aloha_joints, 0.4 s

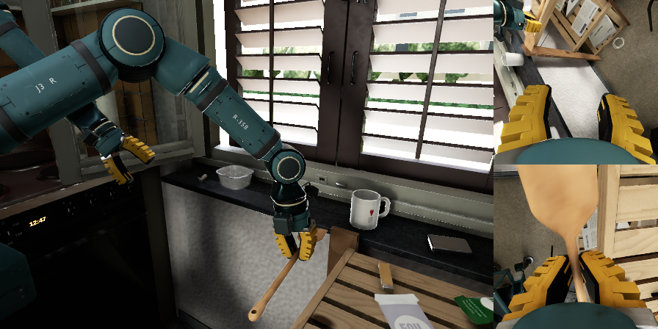R joints 9 52 -48 84 23 36 128, 510 -563 56, 2 -17 -99, -2 -99 17, 8. L joints -37 39 -2 119 87 11 -25, 442 -186 202, 19 -64 -74, -38 64 -66, 54. Torso joints 104. Camera -41 -759 454, 82 47 -33, 49 -87 -2
[-0.637, 0.682, -0.028, 2.073, 1.524, 0.192, -0.431, 0.62, 0.157, 0.909, -0.836, 1.473, 0.401, 0.621, 2.227, 0.09, 0.104]

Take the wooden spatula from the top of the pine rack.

[-0.783, 0.763, -0.144, 2.023, 1.308, 0.164, -0.294, 0.56, 0.030, 0.798, -0.786, 1.634, 0.438, 0.633, 2.233, 0.03, 0.104]
